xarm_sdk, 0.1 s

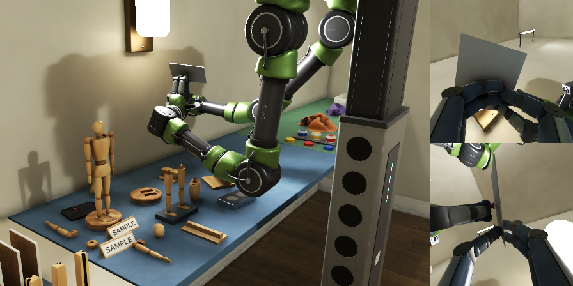R 550 38 385, -37 54 76, 32 -69 65, 0, tips 0 -7 145, 12 8 146, -12 8 146. L 509 38 383, 25 -70 67, 18 -65 -74, 0, tips 0 8 130, 12 -7 131, -12 -5 130. Base. Camera -389 1140 594, 55 -78 -29, -81 -58 3
right.set_servo_cartesian([550.2, 37.9, 384.6, 40.4, 5.0, -151.2])
right.set_gripper_position(0)
right.move_thumb(0.0, -6.7, 145.0)
right.move_index(11.5, 7.5, 146.4)
right.move_middle(-11.5, 7.7, 146.1)
left.set_servo_cartesian([509.3, 38.5, 382.9, -47.8, -2.4, -162.2])
left.set_gripper_position(0)
left.move_thumb(0.0, 7.7, 129.7)
left.move_index(11.5, -6.8, 130.8)
left.move_middle(-11.5, -5.0, 130.4)
base.move(0.0, 0.0, 0.0)

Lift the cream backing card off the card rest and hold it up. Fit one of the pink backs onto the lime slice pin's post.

right.set_servo_cartesian([550.2, 38.1, 384.5, 40.4, 5.0, -151.2])
right.move_thumb(0.0, -3.3, 143.7)
right.move_index(11.5, 3.4, 144.8)
right.move_middle(-11.5, 1.9, 143.6)
left.set_servo_cartesian([508.7, 36.2, 381.3, -47.8, -2.3, -162.2])
left.move_thumb(0.0, 7.2, 128.8)
left.move_index(11.5, -5.8, 130.0)
left.move_middle(-11.5, -5.4, 130.1)
base.move(-0.1, 0.0, 0.0)
